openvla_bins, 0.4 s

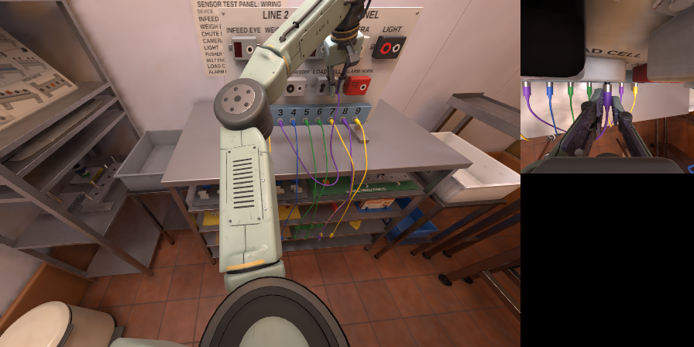R 248 -282 570, 23 47 85, 96 -22 -14, 13. Base. Head 10 45. Camera 1313, 0 -71 -71

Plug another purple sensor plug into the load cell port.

128 125 131 128 128 128 0 128 128 128 128 128
